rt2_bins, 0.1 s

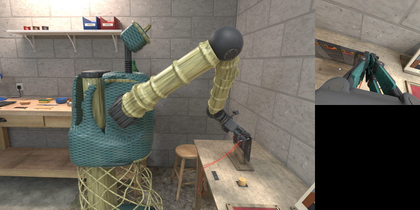R 707 -50 916, 78 1 -63, 0 -100 -1, 3. Base. Camera 260 -1124 1326, -4 98 -22, 100 4 0

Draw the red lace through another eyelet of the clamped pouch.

0 128 128 128 128 128 128 221 128 128 128
